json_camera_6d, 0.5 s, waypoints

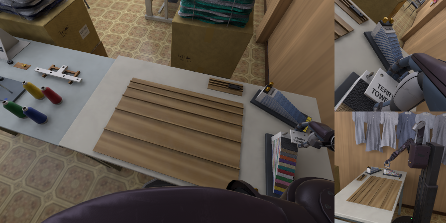R 487 95 557, -1 50 87, 30 -83 48, 48, tips 12 8 105, 20 68 106, 5 69 105, -9 36 47, -18 35 43. Base. Head -3 60. Camera 1426, 0 -50 -87
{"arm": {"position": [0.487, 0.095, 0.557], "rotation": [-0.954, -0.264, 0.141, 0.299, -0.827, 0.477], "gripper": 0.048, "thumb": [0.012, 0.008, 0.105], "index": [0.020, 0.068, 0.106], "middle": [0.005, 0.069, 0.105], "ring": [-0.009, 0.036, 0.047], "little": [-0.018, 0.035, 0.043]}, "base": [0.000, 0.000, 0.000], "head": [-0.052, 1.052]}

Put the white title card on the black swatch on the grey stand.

{"arm": {"position": [0.480, 0.092, 0.560], "rotation": [-0.952, -0.265, 0.156, 0.307, -0.824, 0.477], "gripper": 0.033, "thumb": [0.013, 0.017, 0.104], "index": [0.019, 0.063, 0.105], "middle": [0.005, 0.064, 0.105], "ring": [-0.009, 0.035, 0.048], "little": [-0.018, 0.035, 0.043]}, "base": [0.000, 0.000, 0.001], "head": [-0.051, 1.051]}
